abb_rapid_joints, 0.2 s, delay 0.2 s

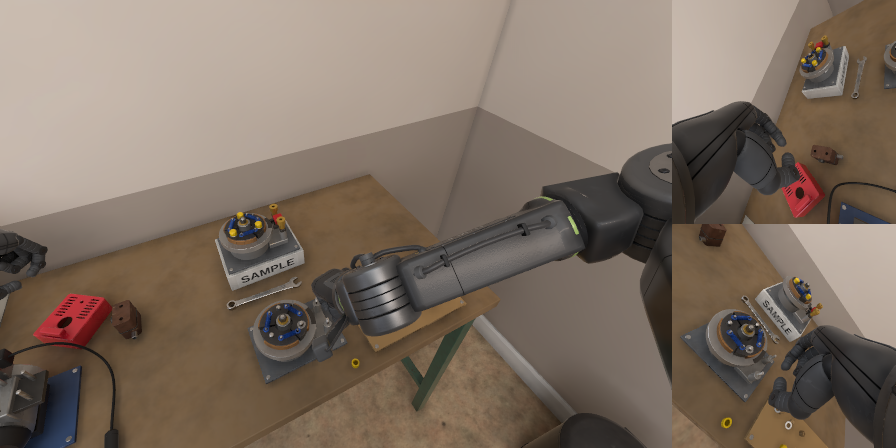R joints 98 29 -111 130 44 -67 81, 409 -5 153, 5 -7 -100, 84 55 0, 4, tips 14 27 91, 16 51 92, 5 37 60, -8 35 52, -18 34 47. L joints 119 102 -109 115 91 -63 -4, 419 432 246, 0 0 -100, -95 31 0, 4, tips 15 -27 91, 15 -51 91, 6 -36 63, -8 -34 55, -18 -33 50. Torso joints 736. Base. Camera 136 -1 611, 73 -2 -68, -3 -100 0
T_ROB_R: MoveAbsJ [97.8,28.6,-111.5,130.3,44.0,-66.7,81.2], vmax, fine, tool0;
T_ROB_R: g_MoveTo 3.9;
T_ROB_R: Set_thumb [14.3,27.0,90.6];
T_ROB_R: Set_index [15.6,50.7,91.6];
T_ROB_R: Set_middle [5.4,36.5,60.1];
T_ROB_R: Set_ring [-8.2,34.6,52.3];
T_ROB_R: Set_little [-18.2,34.0,47.1];
T_ROB_L: MoveAbsJ [118.8,101.8,-109.2,115.5,91.0,-63.5,-3.6], vmax, fine, tool0;
T_ROB_L: g_MoveTo 3.6;
T_ROB_L: Set_thumb [14.7,-27.4,90.8];
T_ROB_L: Set_index [15.0,-51.0,91.4];
T_ROB_L: Set_middle [5.6,-36.2,62.5];
T_ROB_L: Set_ring [-8.3,-33.9,55.3];
T_ROB_L: Set_little [-17.6,-32.8,49.7];
Set_torso [735.7];
Set_base [0.0,0.0,0.0];

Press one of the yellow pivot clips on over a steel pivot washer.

T_ROB_R: MoveAbsJ [92.9,17.0,-126.9,131.0,22.6,-80.1,79.3], vmax, fine, tool0;
T_ROB_R: g_MoveTo 14.2;
T_ROB_R: Set_thumb [14.0,20.9,90.8];
T_ROB_R: Set_index [14.4,58.0,91.5];
T_ROB_R: Set_middle [5.4,36.7,62.0];
T_ROB_R: Set_ring [-8.2,34.6,54.4];
T_ROB_R: Set_little [-18.2,34.0,48.0];
T_ROB_L: MoveAbsJ [119.0,101.8,-109.0,115.4,91.1,-63.7,-3.6], vmax, fine, tool0;
T_ROB_L: g_MoveTo 3.7;
T_ROB_L: Set_thumb [14.6,-27.5,90.7];
T_ROB_L: Set_index [15.4,-50.9,91.4];
T_ROB_L: Set_middle [5.5,-36.4,62.0];
T_ROB_L: Set_ring [-8.4,-33.9,54.9];
T_ROB_L: Set_little [-17.3,-32.9,49.5];
Set_torso [734.1];
Set_base [0.1,0.0,0.0];
